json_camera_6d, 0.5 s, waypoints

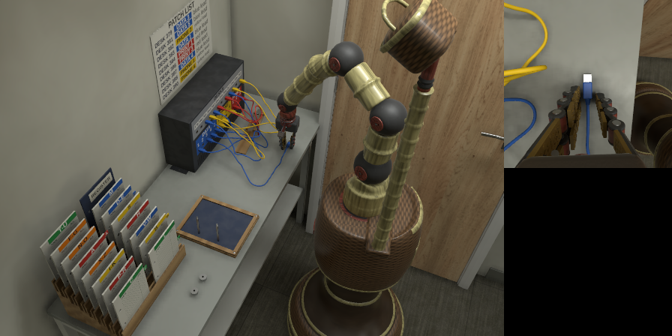R 155 -104 2205, 6 56 83, 95 23 -22, 24. Camera 2308, 0 -71 -71
{"arm": {"position": [0.155, -0.104, 2.205], "rotation": [0.314, -0.798, 0.514, 0.948, 0.229, -0.223], "gripper": 0.024}}

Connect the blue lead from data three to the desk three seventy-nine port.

{"arm": {"position": [0.155, -0.102, 2.207], "rotation": [0.312, -0.799, 0.514, 0.948, 0.226, -0.225], "gripper": 0.000}}
